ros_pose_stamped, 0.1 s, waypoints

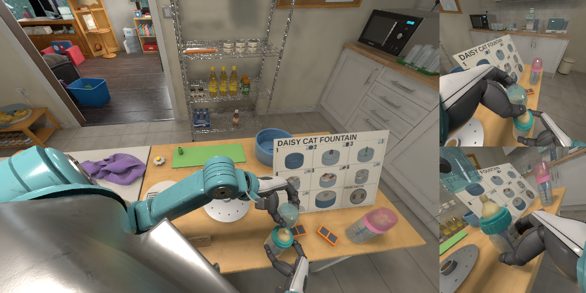R 348 17 55, 41 80 -44, 89 -45 -1, 50, tips 15 12 124, 21 77 125, 4 78 125. L 366 39 218, -1 -65 -76, -100 2 0, 43, tips 16 -16 124, 24 -73 125, 7 -76 125. Base. Head 40 45. Camera 111 52 646, 54 45 -71, 64 -76 0
right_pose: {position: {x: 0.3479, y: 0.0172, z: 0.0554}, orientation: {x: -0.724, y: -0.442, z: -0.451, w: 0.279}}
right_gripper: {position: 0.0500}
right_thumb: {thumb_x: 0.0152, thumb_y: 0.0123, thumb_z: 0.1244}
right_index: {index_x: 0.0214, index_y: 0.0768, index_z: 0.1254}
right_middle: {middle_x: 0.0041, middle_y: 0.0779, middle_z: 0.1252}
left_pose: {position: {x: 0.3656, y: 0.0389, z: 0.2180}, orientation: {x: 0.654, y: -0.672, z: 0.244, w: 0.247}}
left_gripper: {position: 0.0432}
left_thumb: {thumb_x: 0.0157, thumb_y: -0.0163, thumb_z: 0.1244}
left_index: {index_x: 0.0238, index_y: -0.0729, index_z: 0.1251}
left_middle: {middle_x: 0.0068, middle_y: -0.0761, middle_z: 0.1248}
base: {forward: 0.0000, left: 0.0000, turn_left: 0.000}
head: {pan: 0.701, tilt: 0.788}

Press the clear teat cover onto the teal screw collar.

right_pose: {position: {x: 0.3480, y: 0.0172, z: 0.0554}, orientation: {x: -0.728, y: -0.441, z: -0.448, w: 0.275}}
right_gripper: {position: 0.0359}
right_thumb: {thumb_x: 0.0170, thumb_y: 0.0503, thumb_z: 0.1144}
right_index: {index_x: 0.0204, index_y: 0.0545, index_z: 0.1197}
right_middle: {middle_x: 0.0044, middle_y: 0.0649, middle_z: 0.1222}
left_pose: {position: {x: 0.3526, y: 0.0223, z: 0.2049}, orientation: {x: 0.648, y: -0.677, z: 0.242, w: 0.251}}
left_gripper: {position: 0.0290}
left_thumb: {thumb_x: 0.0175, thumb_y: -0.0418, thumb_z: 0.1184}
left_index: {index_x: 0.0225, index_y: -0.0602, index_z: 0.1223}
left_middle: {middle_x: 0.0063, middle_y: -0.0631, middle_z: 0.1210}
base: {forward: -0.0001, left: 0.0003, turn_left: 0.000}
head: {pan: 0.693, tilt: 0.791}
